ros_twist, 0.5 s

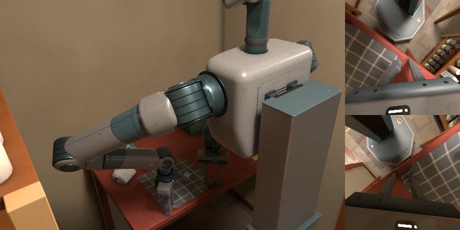R 271 -21 15, 0 0 -100, 71 71 0, 48. L 264 222 15, 0 0 -100, -70 71 0, 44. Base. Camera -520 660 980, 73 -46 -50, -56 -82 -7

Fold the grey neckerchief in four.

right_twist: {linear: {x: 0.008, y: -0.005, z: 0.072}, angular: {x: 0.06, y: 0.10, z: -0.01}}
right_gripper: {position: 0.048}
left_twist: {linear: {x: 0.009, y: 0.002, z: 0.072}, angular: {x: 0.12, y: 0.16, z: 0.00}}
left_gripper: {position: 0.044}
cmd_vel: {linear: {x: 0.000, y: 0.000}, angular: {z: 0.000}}
